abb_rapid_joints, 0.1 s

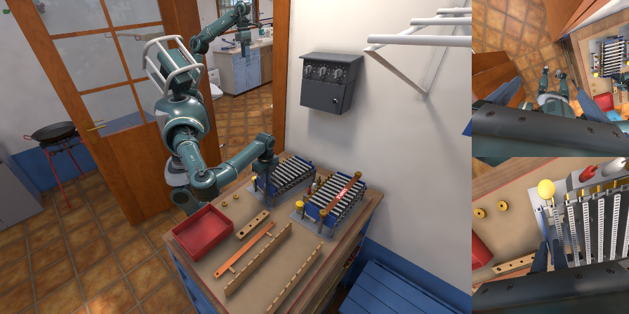R joints 69 79 -66 119 -92 95 103, 371 -357 1021, 0 0 -100, 90 44 0, 12. L joints 160 9 -135 54 -23 115 -148, 396 131 1448, 0 0 -100, 0 -100 0, 110. Torso joints 450. Base. Camera 193 -1086 1683, 7 82 -57, 99 -14 -9
T_ROB_R: MoveAbsJ [69.0,78.7,-65.9,118.8,-92.1,95.1,102.9], vmax, fine, tool0;
T_ROB_R: g_MoveTo 12.1;
T_ROB_L: MoveAbsJ [160.0,9.1,-134.8,54.4,-22.6,115.4,-147.9], vmax, fine, tool0;
T_ROB_L: g_MoveTo 110.0;
Set_torso [450.1];
Set_base [0.0,0.0,0.0];

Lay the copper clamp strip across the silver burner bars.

T_ROB_R: MoveAbsJ [72.4,79.2,-62.8,118.5,-88.3,100.4,100.5], vmax, fine, tool0;
Set_base [-0.2,0.0,0.0];
